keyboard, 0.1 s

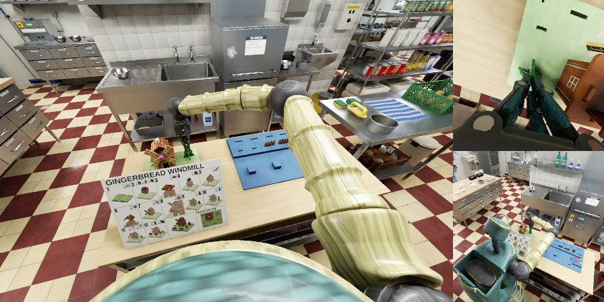R -227 615 668, 1 100 0, -95 1 -32, 6. Base. Head -8 45. Camera 1566, 0 71 70, 100 0 0

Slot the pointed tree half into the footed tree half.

> z16
